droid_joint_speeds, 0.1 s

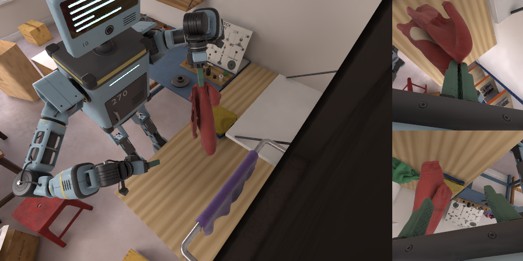R joints 66 60 -46 113 -71 73 -82, 422 -197 1043, -1 71 -70, -82 -41 -40, 80. L joints 119 34 -62 101 -83 100 -64, 468 115 1280, 30 -28 -91, 64 -65 41, 3. Torso joints 481. Base. Camera 862 -385 1854, -38 44 -81, 79 61 -4

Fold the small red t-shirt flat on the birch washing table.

[-0.09, -0.09, 0.00, -0.16, 0.18, -0.14, 0.27, 0.28, 0.06, -0.09, 0.01, -0.04, -0.03, 0.07, -0.43, 0.99, 0.000, 0.000, 0.000, 0.00]
